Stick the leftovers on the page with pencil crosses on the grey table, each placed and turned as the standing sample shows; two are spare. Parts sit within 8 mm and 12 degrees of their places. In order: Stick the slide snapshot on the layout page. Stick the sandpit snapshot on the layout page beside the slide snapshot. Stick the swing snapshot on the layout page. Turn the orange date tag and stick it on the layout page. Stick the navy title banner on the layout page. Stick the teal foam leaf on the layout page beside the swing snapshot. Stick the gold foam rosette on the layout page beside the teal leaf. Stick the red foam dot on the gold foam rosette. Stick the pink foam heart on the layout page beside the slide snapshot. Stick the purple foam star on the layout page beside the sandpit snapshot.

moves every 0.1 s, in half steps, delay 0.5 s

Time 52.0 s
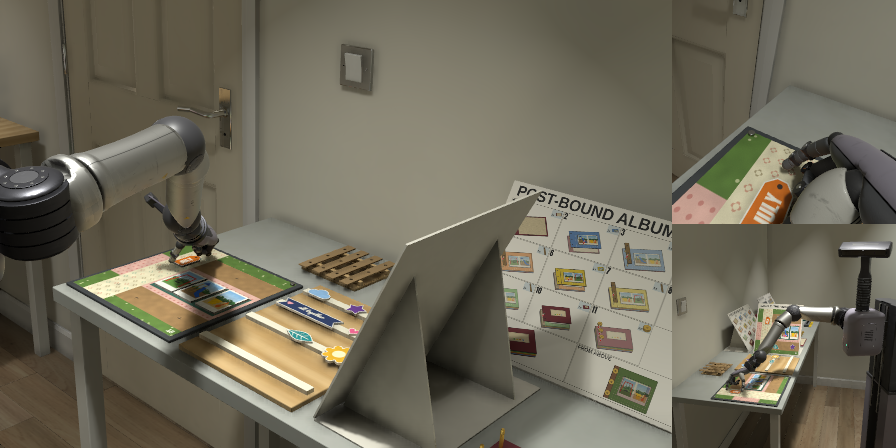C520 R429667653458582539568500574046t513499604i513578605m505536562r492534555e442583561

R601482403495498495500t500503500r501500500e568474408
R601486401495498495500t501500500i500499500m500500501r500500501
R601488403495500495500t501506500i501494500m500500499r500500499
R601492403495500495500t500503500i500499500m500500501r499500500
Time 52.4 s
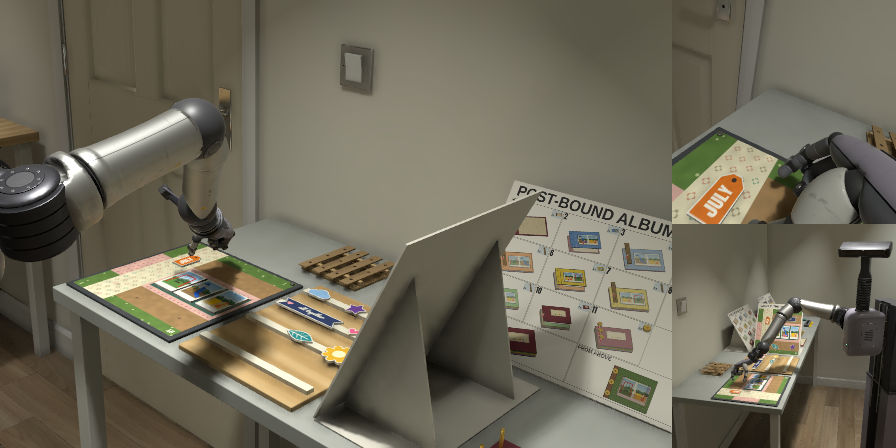C520 R442660641460584537568500574031t512509604i513569605m505536562r492534556e455575549

R601494403495500495500t500504500i500496500m500500499
R601496403495498495500t499500500i499502500m500500501r500500501
R601498403495498495500t500499500
R599500405495500495500t500499500
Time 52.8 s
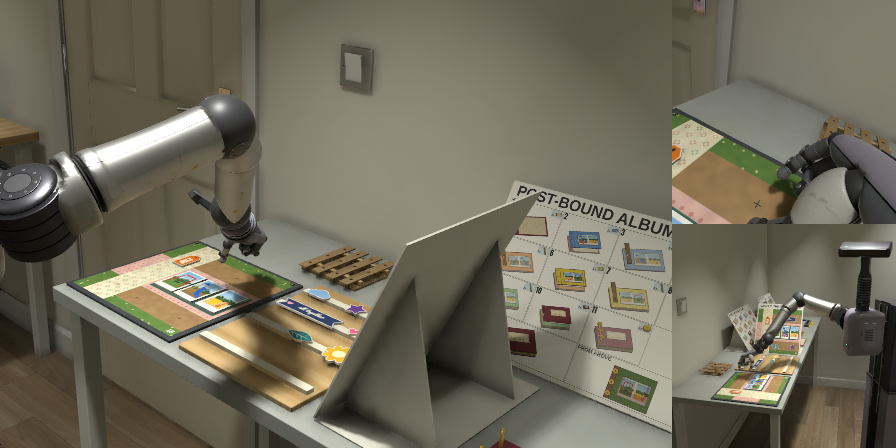C520 R459657625462586535567500574027t513511604i513565605m505537562r492534555e465571534

R592502412495500495500i500501500
R577508424
R561510439
R539510462
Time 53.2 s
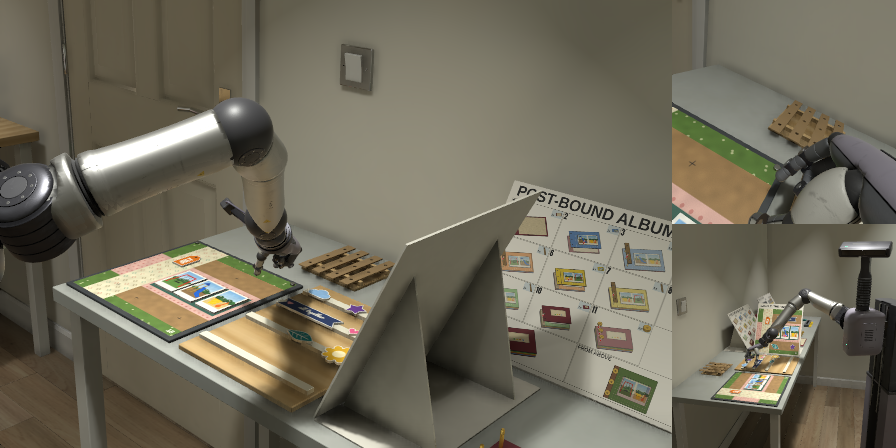C520 R477657608464587533567500574022t513515604i513563605m505537562r491534555e471570519

hold
hold
hold
hold
